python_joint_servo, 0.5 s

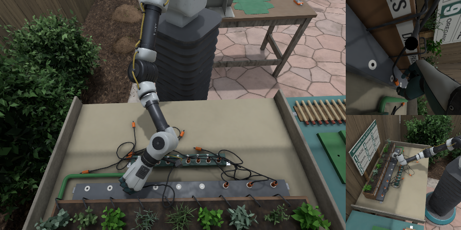R joints 11 42 54 -19 -70 50, 296 -740 64, -51 -38 -77, 43 -89 15, 15, tips 15 26 124, 15 68 126, 6 43 74, -10 40 66, -22 39 59. Torso joints 455. Base. Camera 553 -738 758, -39 41 -83, 76 64 -4
arm.servo_j([0.193, 0.735, 0.939, -0.328, -1.219, 0.878])
arm.gripper.move(0.015)
arm.move_thumb(0.015, 0.026, 0.124)
arm.move_index(0.015, 0.068, 0.126)
arm.move_middle(0.006, 0.043, 0.074)
arm.move_ring(-0.010, 0.040, 0.066)
arm.move_little(-0.022, 0.039, 0.059)
torso.move(0.455)
base.move(0.000, 0.000, 0.000)

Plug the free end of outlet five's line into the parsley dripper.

arm.servo_j([0.294, 0.679, 0.769, -0.442, -1.160, 0.845])
arm.gripper.move(0.010)
arm.move_thumb(0.015, 0.032, 0.124)
arm.move_index(0.015, 0.063, 0.126)
arm.move_little(-0.021, 0.040, 0.059)
